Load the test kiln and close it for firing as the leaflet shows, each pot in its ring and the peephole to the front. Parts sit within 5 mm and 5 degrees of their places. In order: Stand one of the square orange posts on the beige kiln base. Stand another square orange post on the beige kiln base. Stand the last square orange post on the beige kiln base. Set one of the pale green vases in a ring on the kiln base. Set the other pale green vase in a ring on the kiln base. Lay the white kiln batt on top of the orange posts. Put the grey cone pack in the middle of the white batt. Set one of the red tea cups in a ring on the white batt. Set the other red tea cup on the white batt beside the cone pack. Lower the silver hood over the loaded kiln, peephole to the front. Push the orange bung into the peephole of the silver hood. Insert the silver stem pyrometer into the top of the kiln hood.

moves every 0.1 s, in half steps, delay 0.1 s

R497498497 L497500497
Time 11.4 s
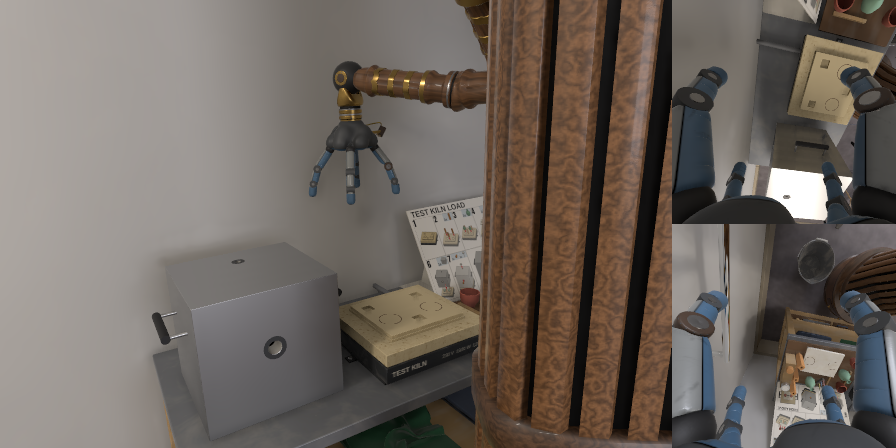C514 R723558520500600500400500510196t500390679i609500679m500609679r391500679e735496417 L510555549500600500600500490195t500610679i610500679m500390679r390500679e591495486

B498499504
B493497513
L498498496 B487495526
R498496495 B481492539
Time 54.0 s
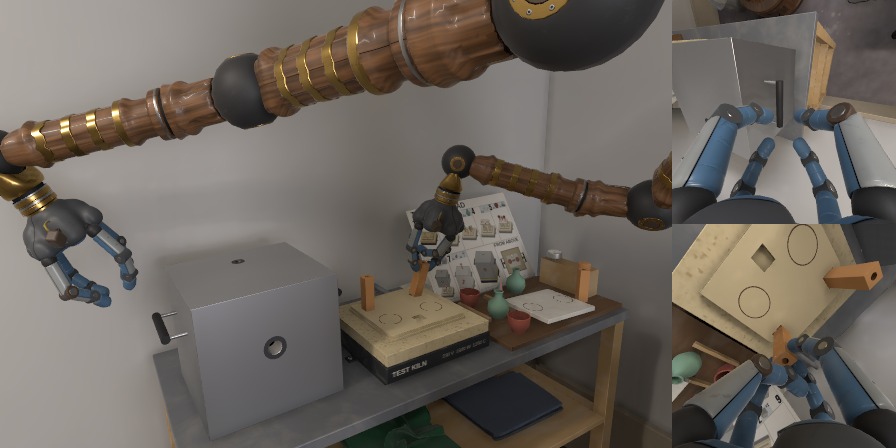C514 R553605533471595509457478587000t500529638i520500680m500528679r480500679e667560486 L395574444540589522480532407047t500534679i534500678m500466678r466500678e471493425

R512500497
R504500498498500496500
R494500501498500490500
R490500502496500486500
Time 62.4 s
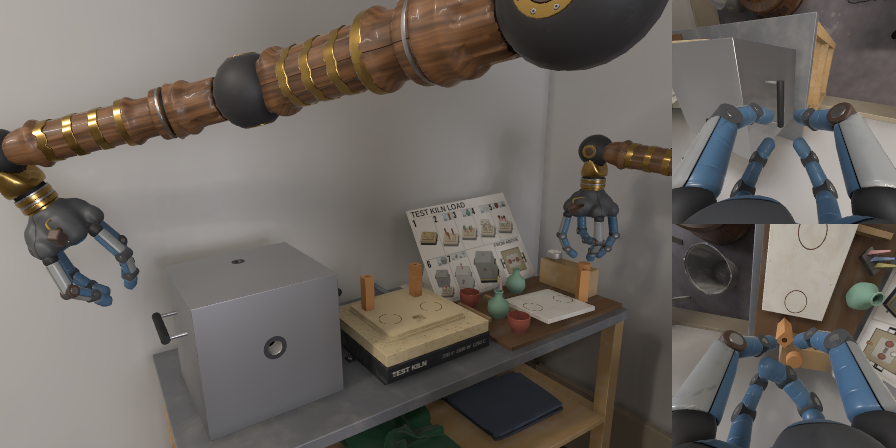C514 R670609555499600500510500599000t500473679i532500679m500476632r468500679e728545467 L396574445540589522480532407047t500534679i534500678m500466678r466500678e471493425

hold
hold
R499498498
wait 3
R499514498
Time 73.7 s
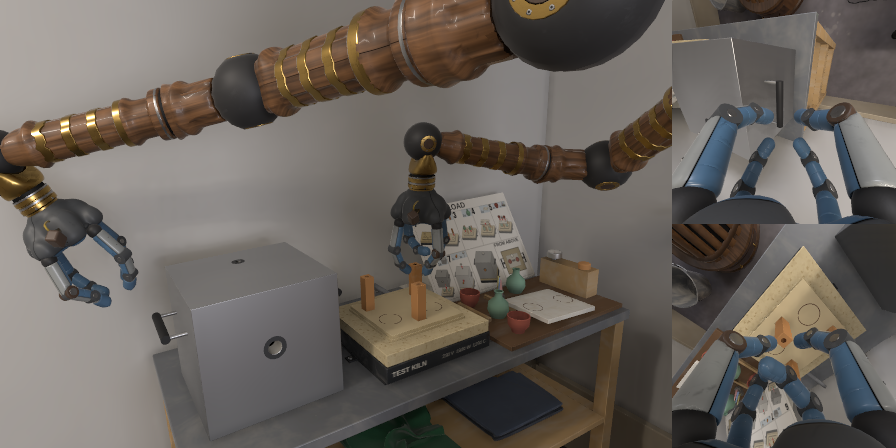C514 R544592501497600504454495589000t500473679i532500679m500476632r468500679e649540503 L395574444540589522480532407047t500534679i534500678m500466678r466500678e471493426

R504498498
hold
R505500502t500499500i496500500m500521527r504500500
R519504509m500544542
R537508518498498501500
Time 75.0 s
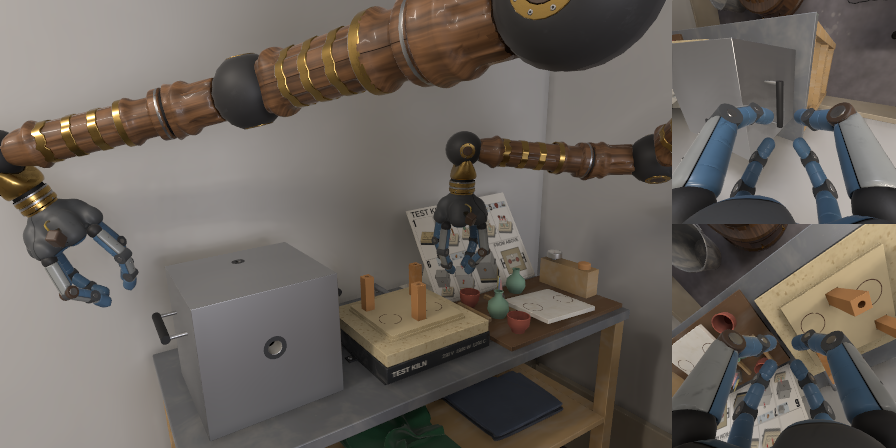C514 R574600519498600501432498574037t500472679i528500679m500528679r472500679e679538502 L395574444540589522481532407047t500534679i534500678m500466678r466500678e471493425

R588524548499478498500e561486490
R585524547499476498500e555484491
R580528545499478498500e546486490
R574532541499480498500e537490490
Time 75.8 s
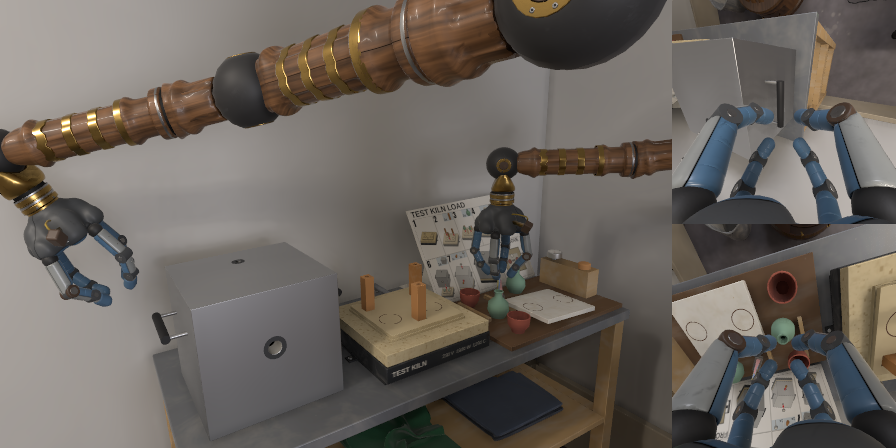C514 R604614537500600499415501552037t500472679i528500679m500528679r472500679e701535497 L396574444540589522480532407047t500534679i534500678m500466678r466500678e471493425

hold
hold
hold
hold
R499514498
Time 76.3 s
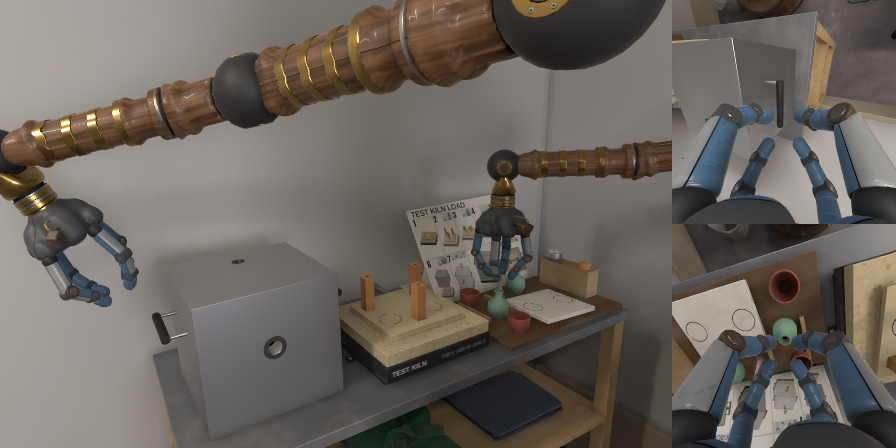C514 R604614537500600499415501553037t500472679i528500679m500528679r472500679e701535497 L395574444540589522480532407047t500534679i534500678m500466678r466500678e471493425

R498532496502500499500
R498544496
R501548497
R501540497
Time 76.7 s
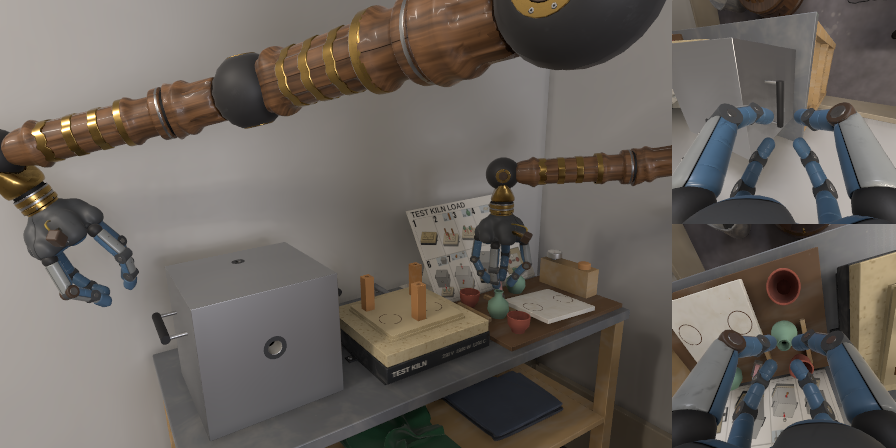C514 R604621537501600500415501552037t500472679i528500679m500528679r472500679e699539495 L395574444540589522480532407047t500534679i534500678m500466678r466500678e471493425

R501528497501500502500
R502520499
R502518499e493502503
R501510497
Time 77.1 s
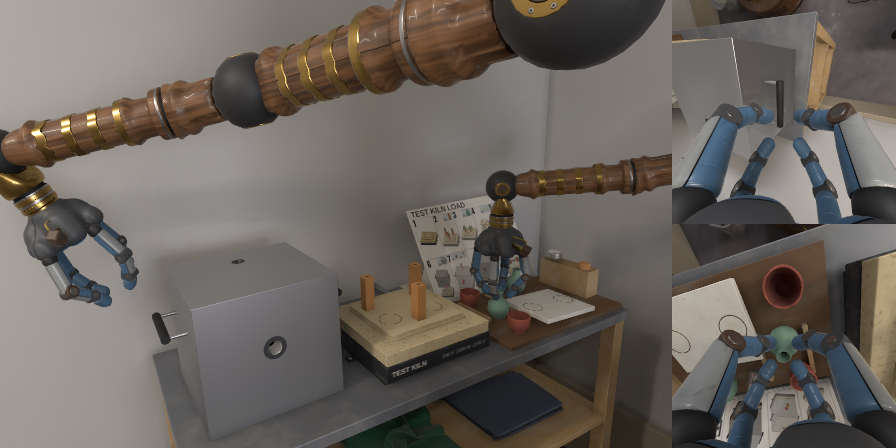C514 R604628537500600500415500553037t500472679i528500679m500528679r472500679e698541494 L395574444540589522480532407047t500534679i534500678m500466678r466500678e471493425

hold
hold
Rt500504500i497500500m500497500r503500500
Rt500510500i491500500m500492500r509500500
Rt500513500i487500500m500488500r513500500
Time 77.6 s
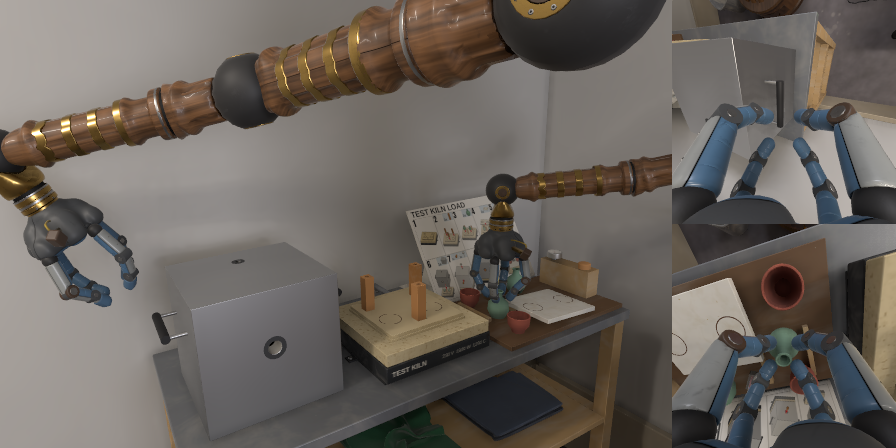C514 R604629537500600500415500553035t500473679i528500679m500527679r472500679e698540494 L395574444540589522480532407047t500534679i534500678m500466678r466500678e471493425

Ri487500500m500488500r513500500
Rt500507499i493500499m500494499r507500499
Rt500505497i496500497m500496497r505500497
Rt500510494i489500492m500488492r512500492
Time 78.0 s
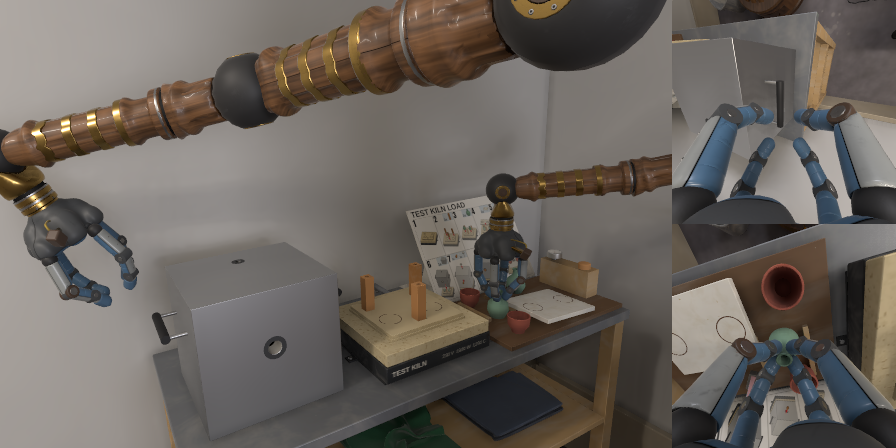C514 R604629537500600500415500553016t500483681i517500681m500518680r482500681e698540494 L395574444540589522480532407047t500534679i534500678m500466678r466500678e471493425

Rt500513492i483500489m500482489r518500489
R502496499t500514492i481499489m500479488r520500488
R502482499i480499488m500478487r521500487
R501464497
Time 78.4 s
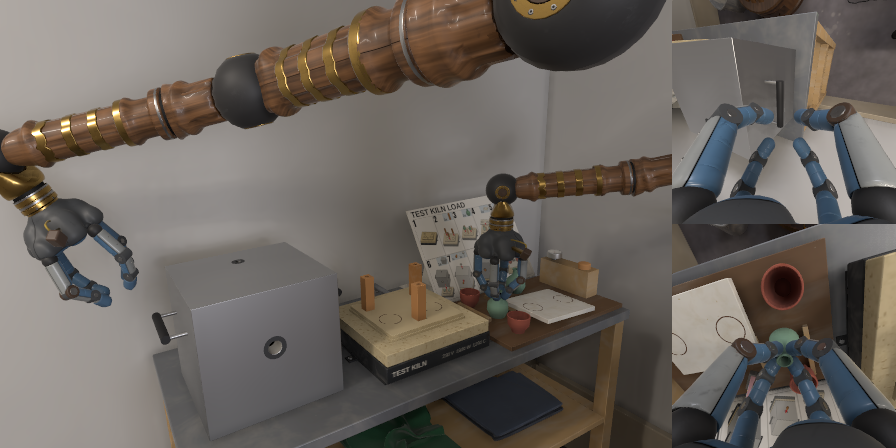C514 R604629537500600500415500553014t500485679i516501678m500518679r483500679e698540494 L395574444540589522480532407047t500534679i534500678m500466678r466500678e471493425

R498440496t500514491
R493422494
R476412487e486466528
R460412479e471468533
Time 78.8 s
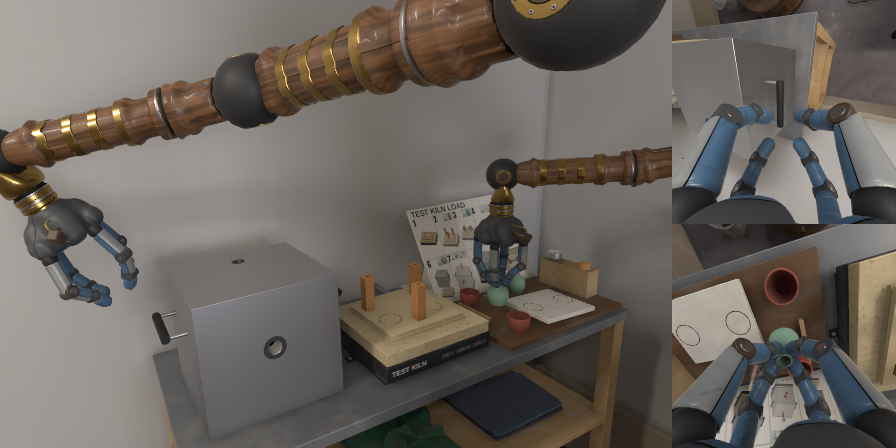C514 R603617536500600500415500553013t500485679i516501678m500518679r483500679e700537496 L395574444540589522480532407047t500534679i534500678m500466678r466500678e471493425

R442422474e454476534
R428436467e439482534
R419450462e430486534
R416460459e422490531
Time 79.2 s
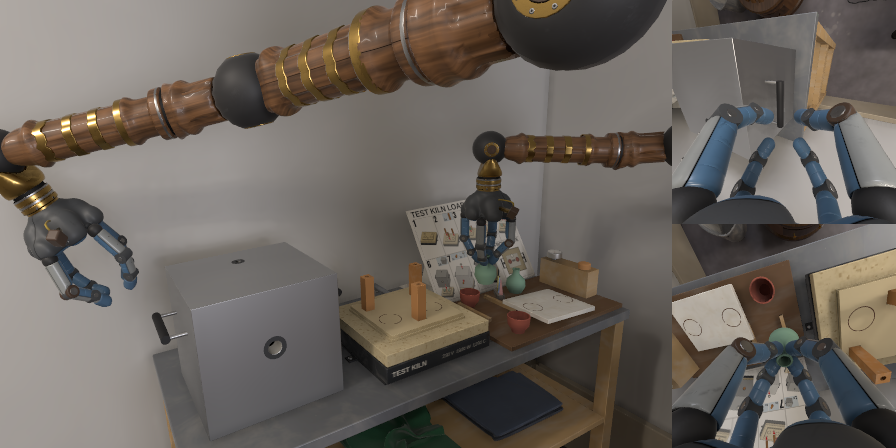C514 R591600531500600500415500553013t500485678i516501678m500518679r483500679e692531503 L395574444540589522480532407047t500534679i534500678m500466678r466500678e471493425

R415464457500500500500e418492526
R415466457e416490523
R413466458e412490520
R413466458e411488516
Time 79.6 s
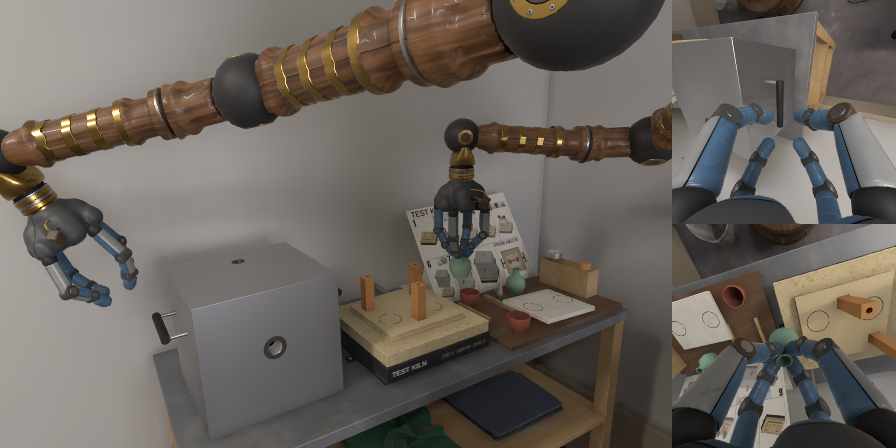C514 R569591521501600500415500553013t500485678i516501678m500518679r483500679e670528509 L395574444540589522480532407047t500534679i534500678m500466678r466500678e471493426

R414466460e410484514
R416466459e410484510
R415466457e408484506
R415468457t500514492i481499489m501478487e409482502
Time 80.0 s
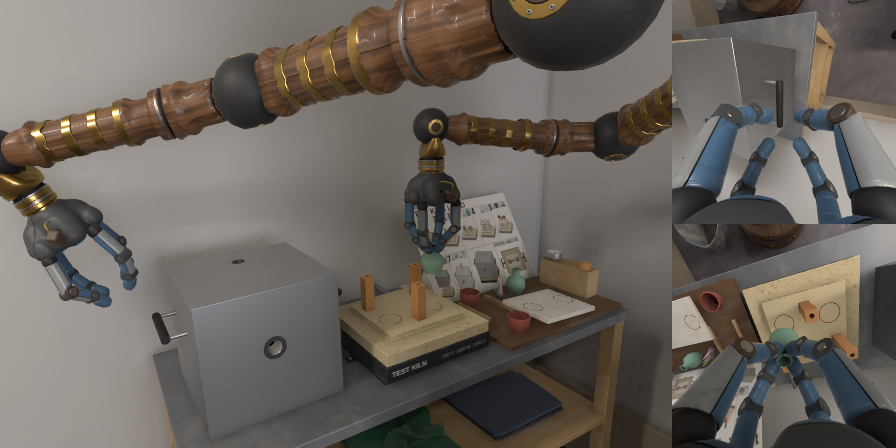C514 R552585513501600500415501553013t500485678i516501678m500518679r483500679e656525511 L395575444540589522480532407047t500534679i534500678m500466678r466500678e471493426

R414482460e408486496
R416500461e413496487
R437538467501502502500e436514481
R460574479e461530476
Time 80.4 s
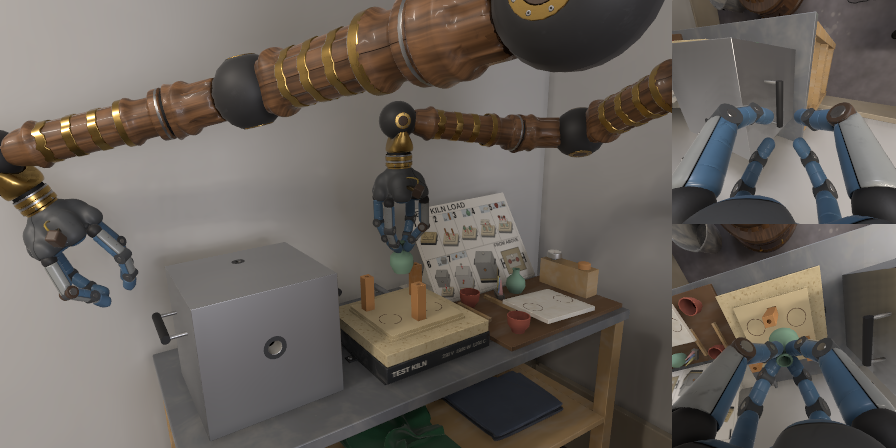C514 R530582503501600500415501553013t500485679i516500678m500518679r483500679e633523509 L395574444540589523480532407047t500534679i534500678m500466678r466500678e471492426

R484592490e483540477
R499590498e497540479
R506576499e502534484
R506552499
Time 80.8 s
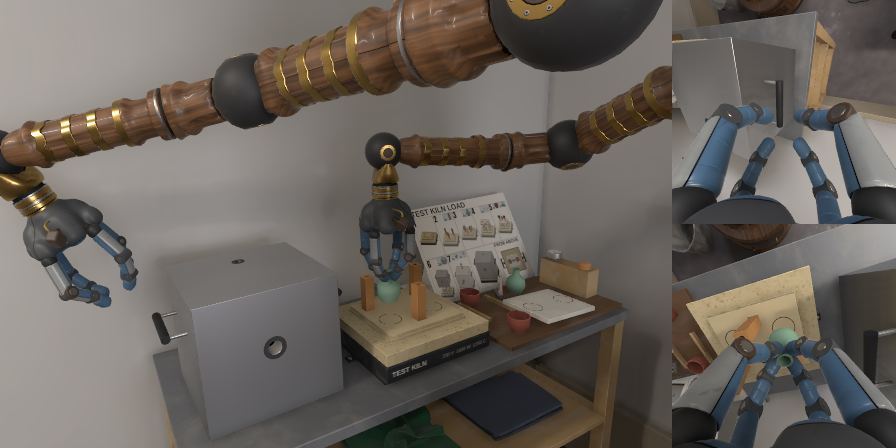C514 R526599501501600500416501553013t500485679i516500678m500518679r483500679e631529506 L395574444540589523480532407047t500534679i534500678m500466678r466500678e471492426

R504526498
hold
hold
hold
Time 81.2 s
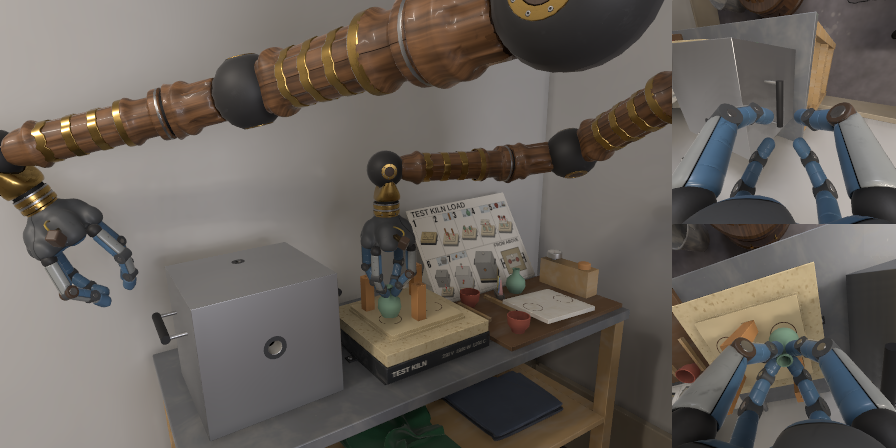C514 R527606501500600500416500553013t500485679i516500678m500518679r483500679e631533504 L395574444540589522480532407047t500534679i534500678m500466678r466500678e471493426

R504500500
R504504500
R504506500i482499489m501478486r521501486
R504508498
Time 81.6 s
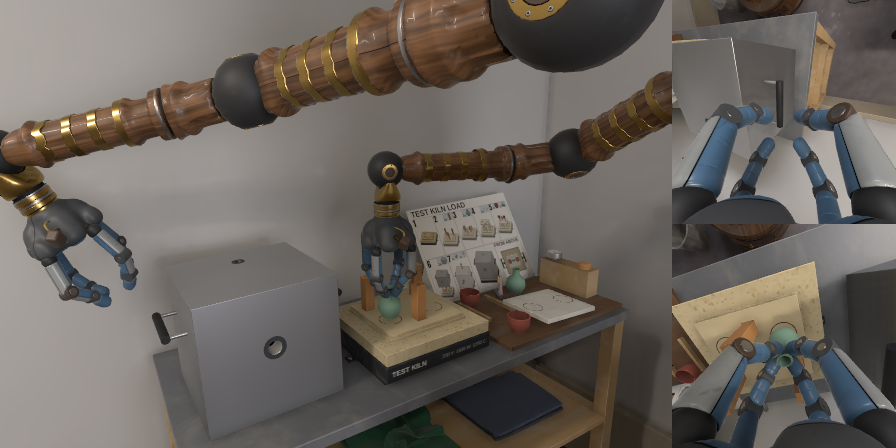C514 R527607501500600500416500553013t500485679i516500678m500518679r483500679e631533504 L395574444540589522480532407047t500534679i534500678m500466678r466500678e471493426

R504510498
R504510498
R503508501
R504498498
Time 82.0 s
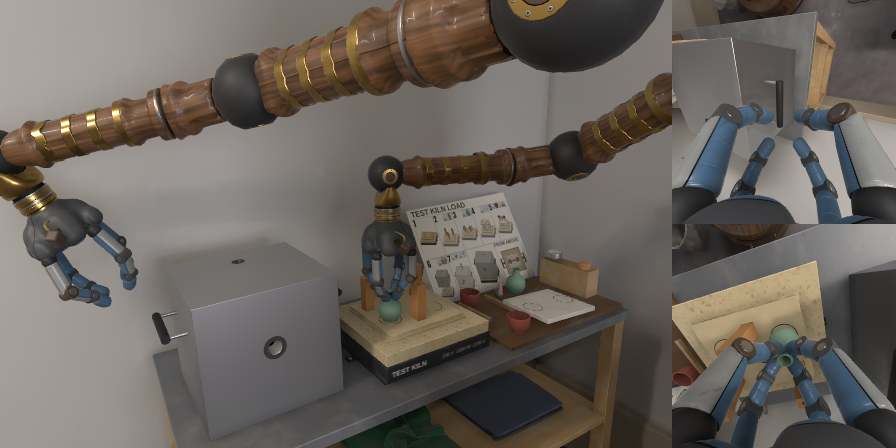C514 R527609501500600500415500553013t500485679i516500678m500517679r483500678e632534504 L395574444540589523480532407047t500534679i534500678m500466678r466500678e471493426

hold
hold
hold
hold
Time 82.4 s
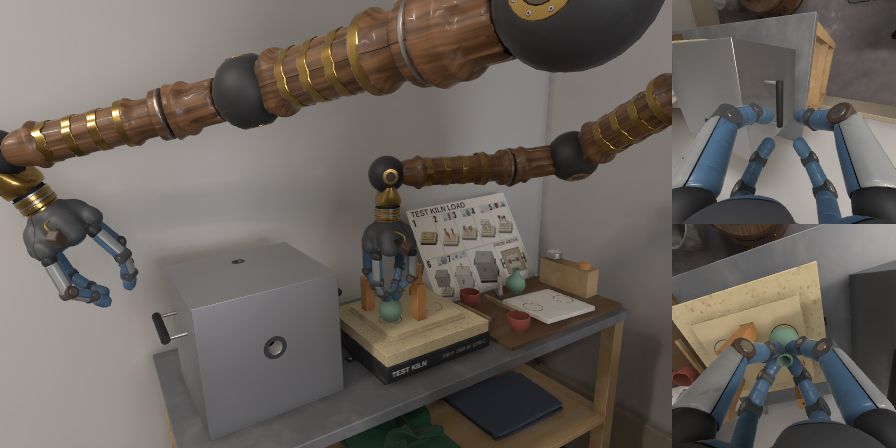C514 R527609501500600500416500553013t500485679i516500678m500517679r483500678e632534504 L395575444540589522480532407047t500534679i534500678m500466678r466500678e471493426

hold
R503498501t500511494i485500492m501482490r517501491
Rt500504498i494500498m500493497r507500497
Rt500499500i501500500m500501500r499500500
Rt500499500i501500500r499500500
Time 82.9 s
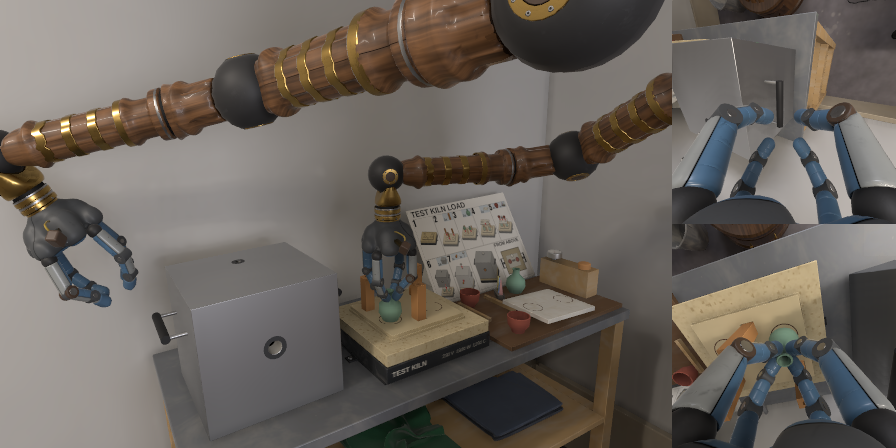C514 R527609501500600500415500553015t500484679i517500679m500518679r483500679e632534504 L395574444540589522480532407047t500534679i534500678m500466678r466500678e471493426

Rt500499499i502500499m500502499r498500499
Rt500498499i502500499m500502499r498500499
Rt500494500i505500500m500505500r495500500
Rt500490500i509500500m500508500r491500500
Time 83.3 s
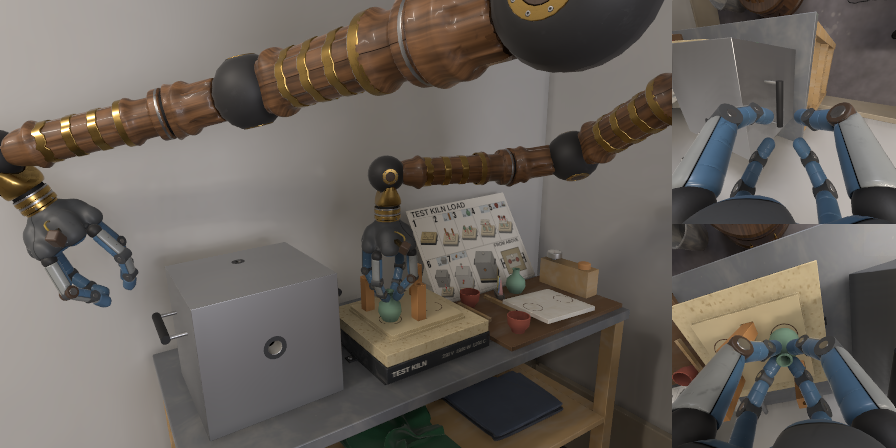C514 R527609501500600500416500553022t500480679i520500678m500521678r480500678e632534504 L395574444540589522480532407047t500534679i534500678m500466678r466500678e471493426

hold
hold
Ri502500501r498500501
hold
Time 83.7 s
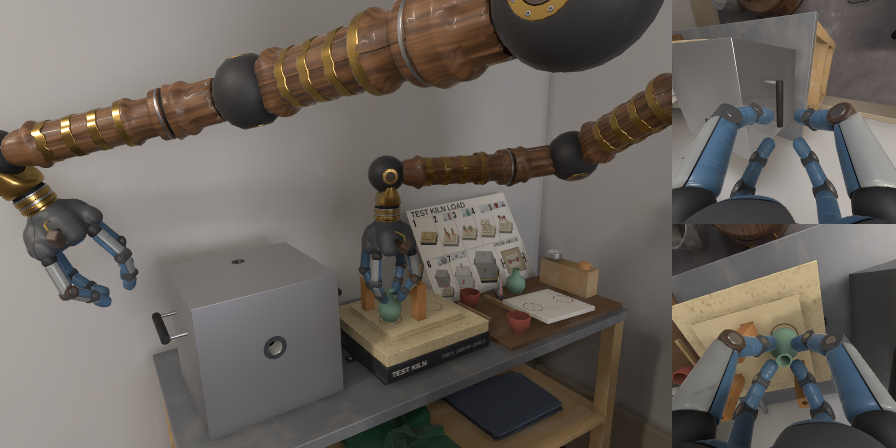C514 R527609501500600500416500553036t500472679i528500679m500528678r472500679e632534504 L395574444540589522480532407047t500534679i534500678m500466678r466500678e471493426

hold
R502480499i501500500
R504458500
R514438507
R530432517500498500500
R556452536500496500500e545476521
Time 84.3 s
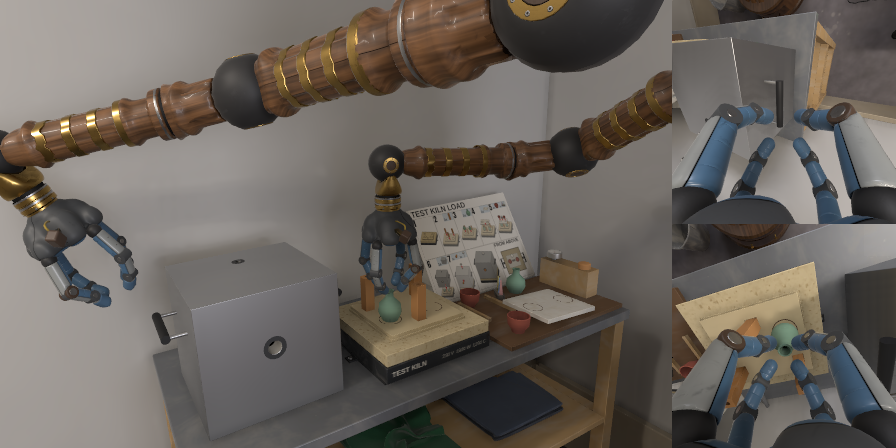C514 R528601502500600501415500553036t500472679i528500679m500528678r472500679e633532505 L395574444540589522480532407047t500534679i534500678m500466678r466500678e471493426

R577480553500494500500e566484520
R586498560497494499500e574496513
R588504559497494499500e574500508
R585506558500492500500e572498505
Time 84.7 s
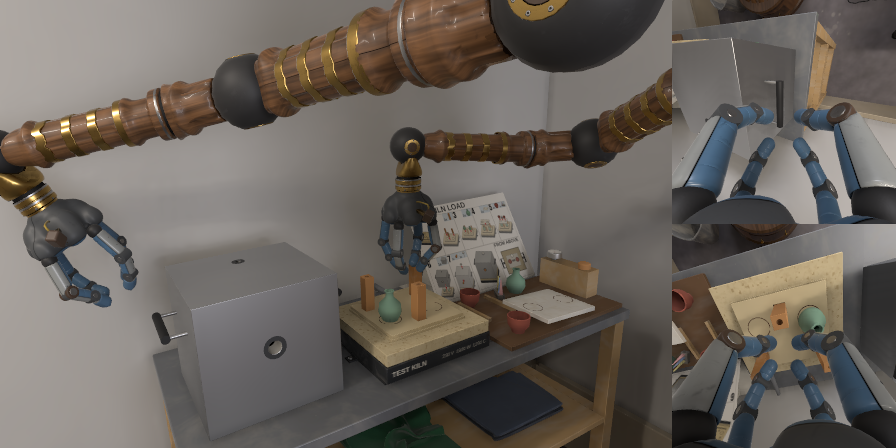C514 R545595514499600500413499549036t500472679i528500679m500528678r472500679e652529510 L395574444540589522480532407047t500534679i534500678m500466678r466500678e471493426

R585506558500492500500e569496502
R585506558499494498500e566494501
R586508560499494498500e563494498
R586508560500494500500e562494496
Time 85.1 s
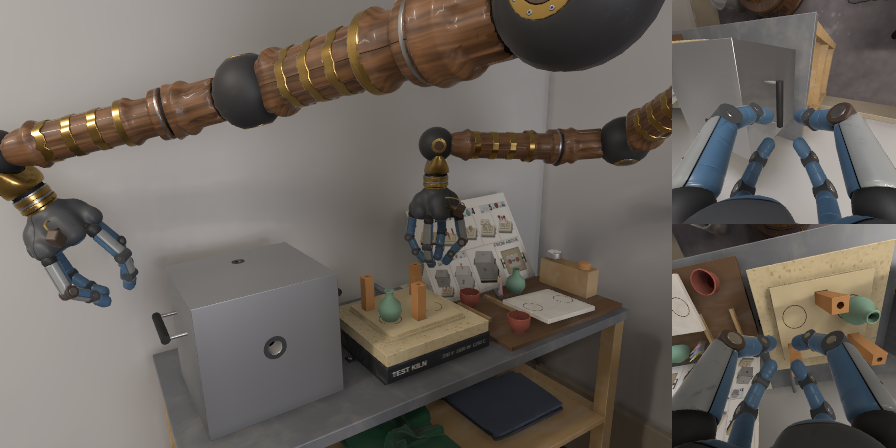C514 R563597527499600500410500545036t500472679i528500679m500528678r472500679e669528510 L395574444540589523481532407047t500534679i534500678m500466678r466500678e471493425

R588506559502494499500e561492494
R587506557502494499500e556494492
R585506558500494500500e551490492
R585508558500496500500e547490492
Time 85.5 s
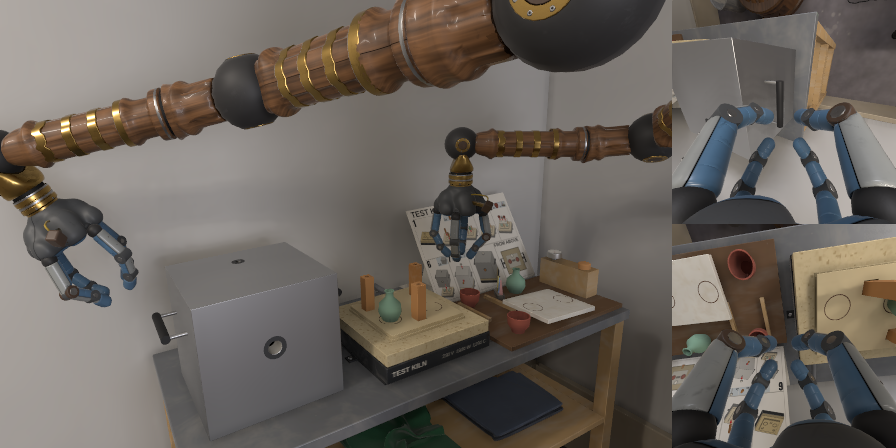C514 R581599540499600500408499540036t500472679i528500679m500528678r472500679e684526508 L395574444540589522480532407047t500534679i534500678m500466678r466500678e471493425

R585506558499494498500e544492491
R585506558500494500500e541490493
R585506558500494500500e539486493
R585506558502494499500e532486494
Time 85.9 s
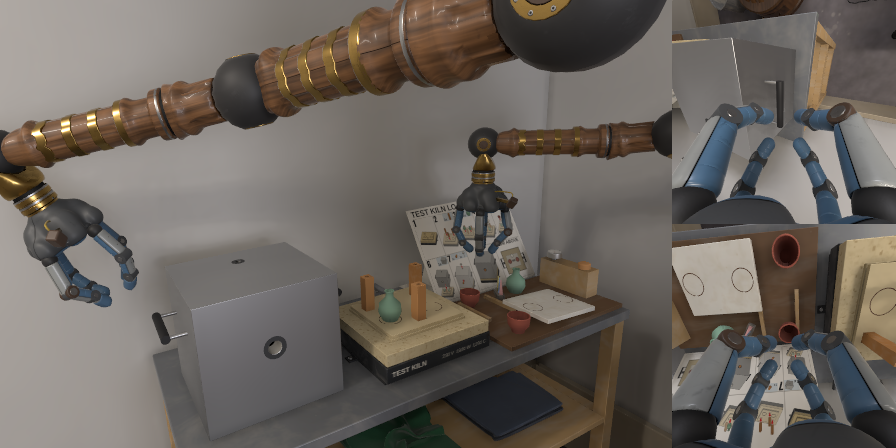C514 R600601554499600500407499536036t500472679i528500679m500528678r472500679e695524505 L395574444540589522480532407047t500534679i534500678m500466678r466500678e471493425

R585508556502494499500e528488494
R585510558500494500500
R583514557500494500500
R577526553502494499500
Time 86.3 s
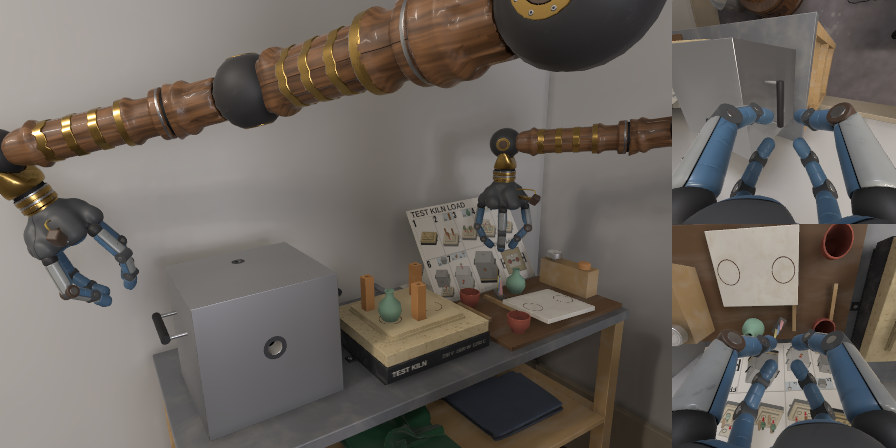C514 R616603565499600499405500532036t500472679i528500679m500528678r472500679e701522503 L396574444540589522480532407047t500534679i534500678m500466678r466500678e471493425

R566538545502496499500e503504497
R543542527502498499500e493510499
R518538510e487514499
R502524499e486510502
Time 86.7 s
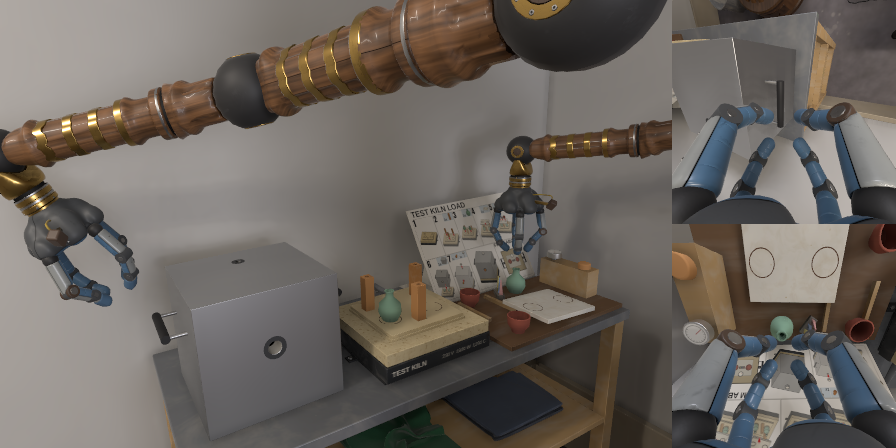C514 R630610575499600499404500528036t500472679i528500679m500528678r472500679e703524502 L396574444540589522480532407047t500534679i534500678m500466678r466500678e471493425

hold
hold
hold
hold
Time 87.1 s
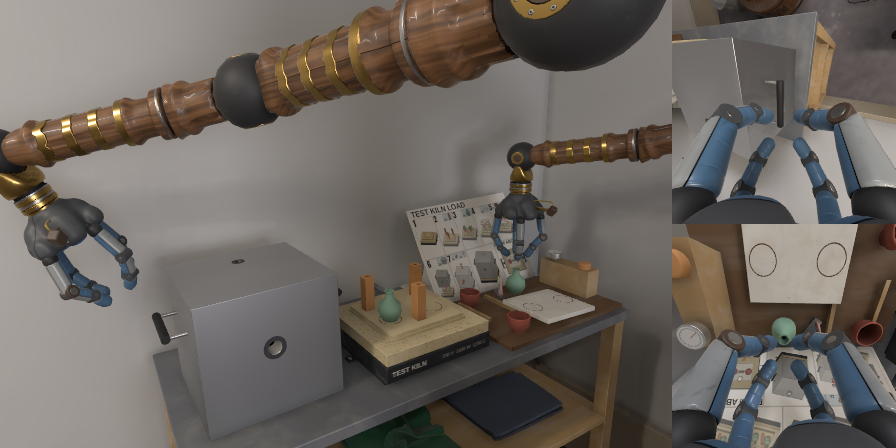C514 R630614576500600500404500529036t500472679i528500679m500528678r472500679e703525501 L396574444540589522480532407047t500534679i534500678m500466678r466500678e471493425

hold
hold
R498498496
hold
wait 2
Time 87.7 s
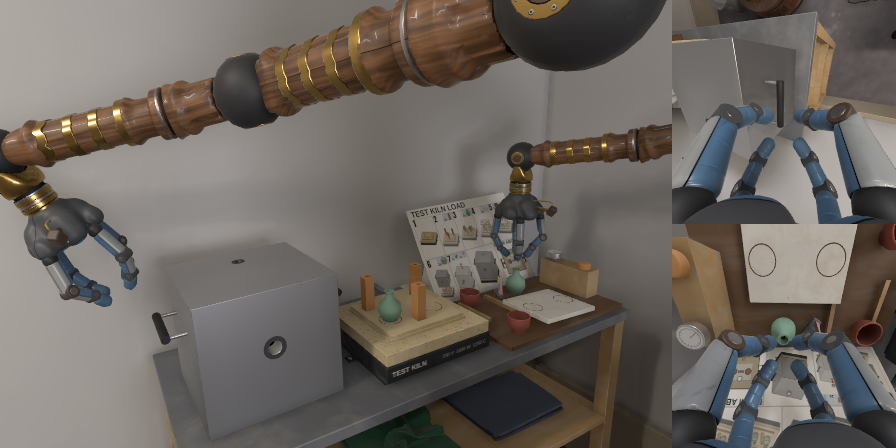C514 R630614575500600500404500529036t500472679i528500679m500528678r472500679e703525501 L396574444540589522480532407047t500534679i534500678m500466678r466500678e471493425

R501514497
R504530498
R504544498
R502548499
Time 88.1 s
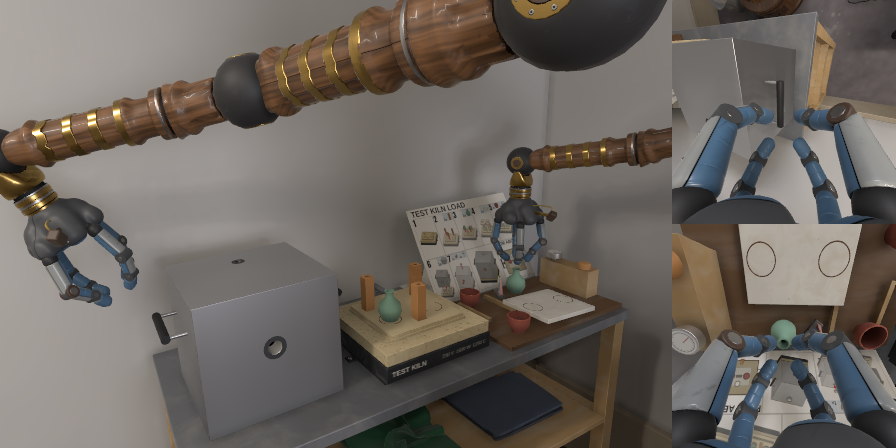C514 R630620576500600500404500529036t500472679i528500679m500528678r472500679e701528501 L396574444540589522480532407047t500534679i534500678m500466678r466500678e471493425

R500542496
R501528497
R502518499
R501516497
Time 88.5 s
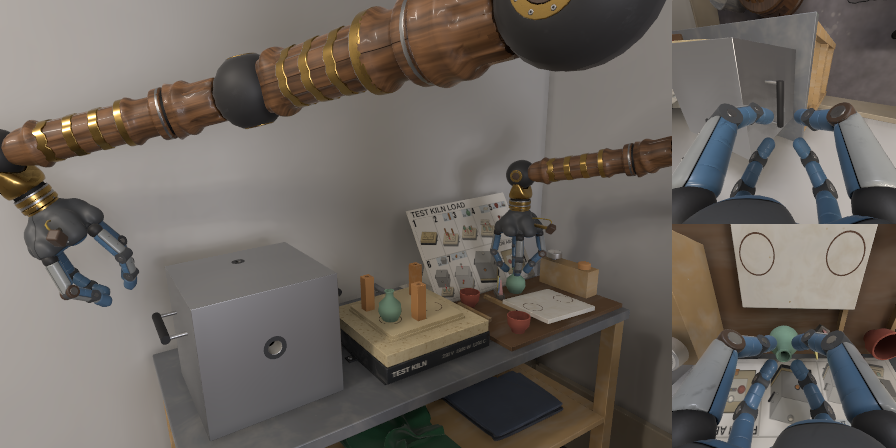C514 R630627576500600500404500528036t500472679i528500679m500528678r472500679e699531500 L396574444540589522480532407047t500534679i534500678m500466678r466500678e471493425

hold
hold
R502498499
Re489494509
hold
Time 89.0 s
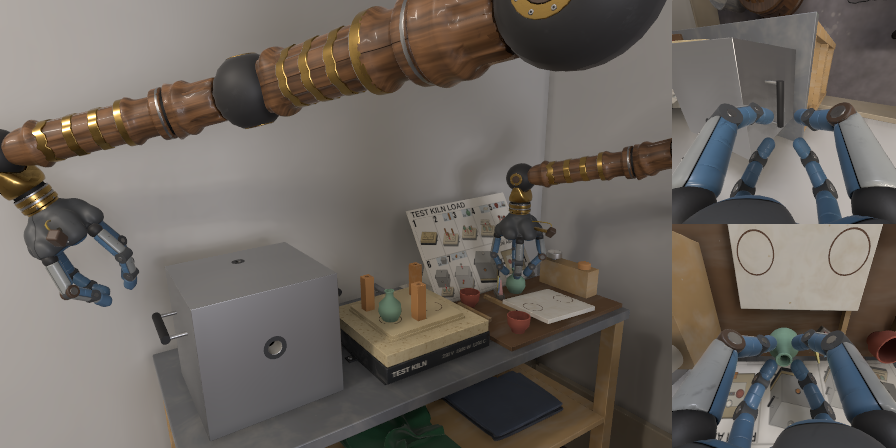C514 R630629575500600500404500528036t500472679i528500679m500528678r472500679e699532499 L396574444540589522480532407047t500534679i534500678m500466678r466500678e471493425

hold
Rt500502500i497500500m500498500r503500500
Rt500508500i491500500m500492500r509500500
Rt500511501i488500500m500489501r513500500
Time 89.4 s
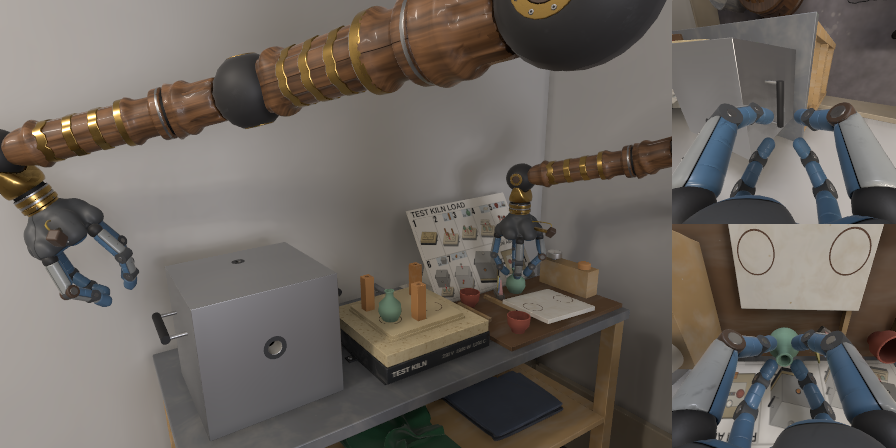C514 R630629575500600500404500529032t500475679i526500679m500526679r475500679e699531500 L396574444540589522480532407047t500534679i534500678m500466678r466500678e471493425

Rt500512500i487500499m500488500r512500499
Rt500505499i494500499m500494499r507500499
Ri498500499r503500499
Rt500506496i491500494m500490494r510500494
Rt500512493i483500490m500483490r518500489
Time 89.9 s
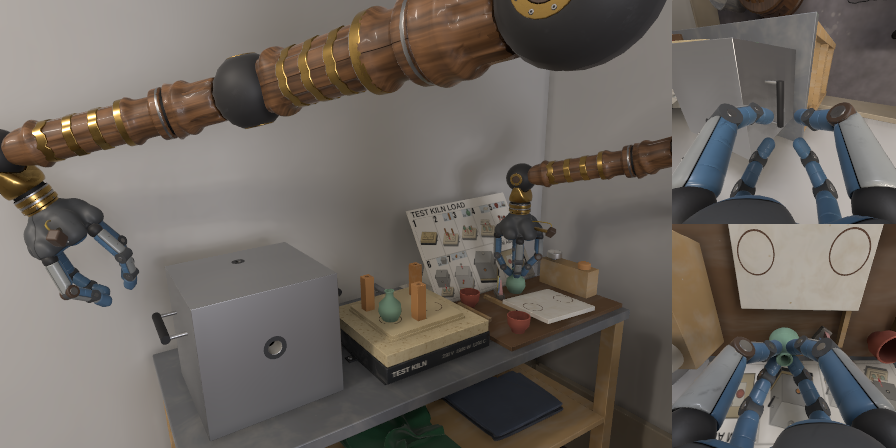C514 R630629575500600500404500529017t500483679i518500680m500519680r483500680e699531500 L396574444540589522480532407047t500534679i534500678m500466678r466500678e471493425

R501494497t500515492i479500487m500478487r522500486
R501480497
R498462496r521500487
R491438491
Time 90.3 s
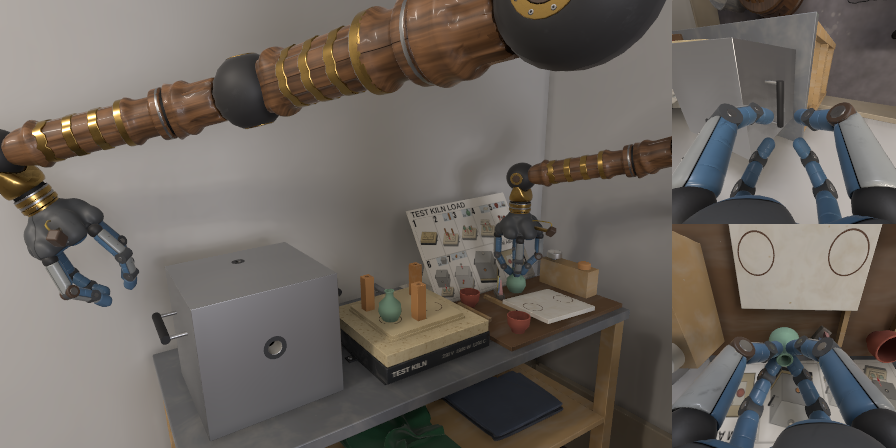C514 R630626575500600500404500528013t500484678i517500679m500517679r484500679e700530500 L396574444540589522480532407047t500534679i534500678m500466678r466500678e471493425

R481420482
R458422466499498498500e497470517
R438438449499494498500e485476520
R424458440498492501500e475490518
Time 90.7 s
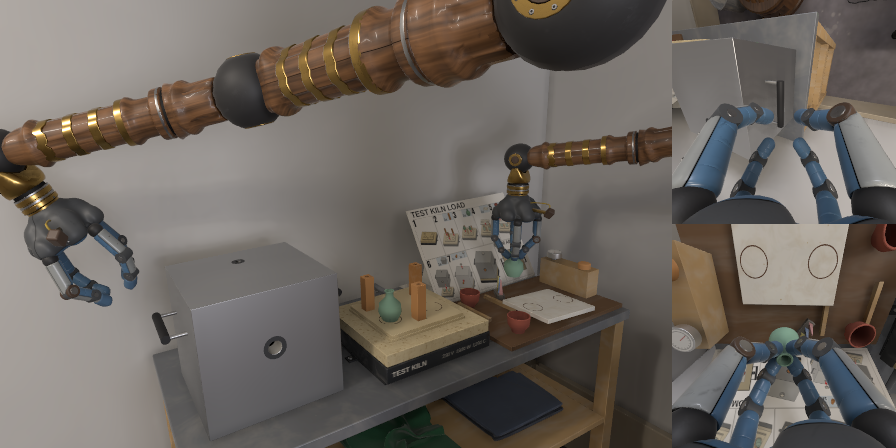C514 R623611570500600501404500527013t500484678i517500679m500517679r484500679e702524502 L396574444540589522480532407047t500534679i534500678m500466678r466500678e471493425

R418476434498492501500e465500516
R415486433498490501500
R417488432498490501500
R419488431500492500500
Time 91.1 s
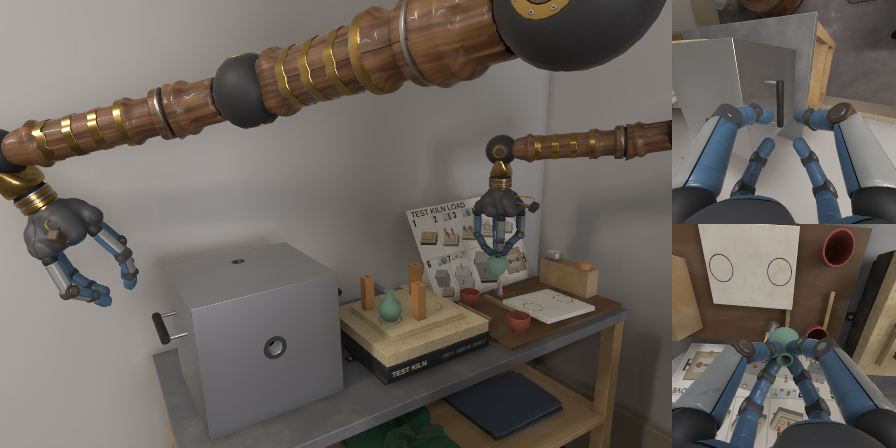C514 R605606556500600500402500521013t500484678i517500679m500517679r484500679e695525504 L395574444540589522480532407047t500534679i534500678m500466678r466500678e471493425

R417488432500492500500e445504518
R417488432498492501500e441500520
R418488434498492501500e438504517
R418490434500492500500e432506515
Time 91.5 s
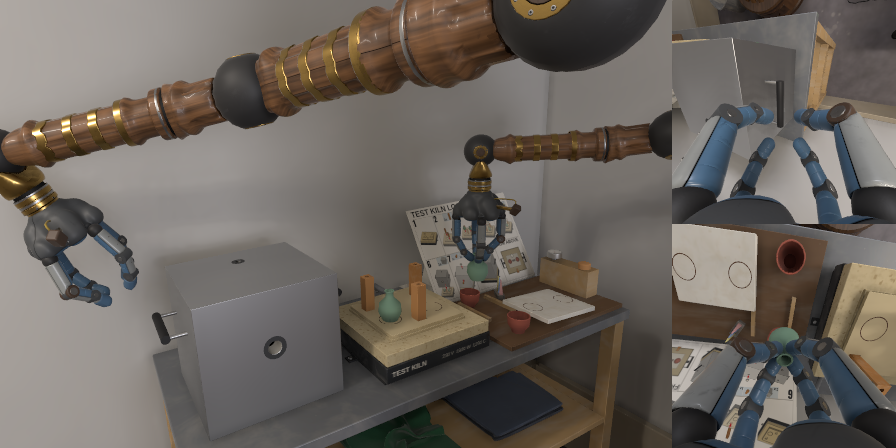C514 R589604543500600500401500516013t500484678i517500679m500517679r484500679e688526507 L395574444540589522480532407047t500534679i534500678m500466678r466500678e471493425

R417490432500492500500e430504514
R417490432498492501500e426504511
R418490434498492501500e425506508
R420496435501492502500e424508506
